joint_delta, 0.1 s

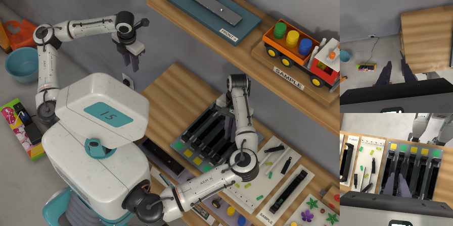R joints 103 25 -100 74 105 -106 -136, 489 -192 84, -23 -18 -96, -10 98 -16, 15. L joints 100 56 -82 104 100 -105 -129, 438 281 132, 0 0 -100, 3 -100 0, 35. Torso joints 248. Base. Camera -254 -656 1734, 35 37 -86, 70 -71 -2

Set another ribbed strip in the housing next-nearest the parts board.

R487500496505489510503495 B500500500
